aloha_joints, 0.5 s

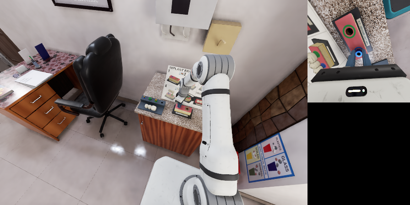R joints -19 51 94 1 36 -53, 609 189 81, 0 1 -100, -95 32 1, 19. Torso joints 548. Base. Camera -5 178 814, 59 23 -77, 36 -93 0
[-0.329, 0.885, 1.632, 0.011, 0.626, -0.929, 0.17, 0.548, 0.000, 0.000, 0.000]

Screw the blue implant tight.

[-0.328, 0.889, 1.625, 0.012, 0.632, 0.179, 0.00, 0.548, 0.000, 0.000, 0.000]
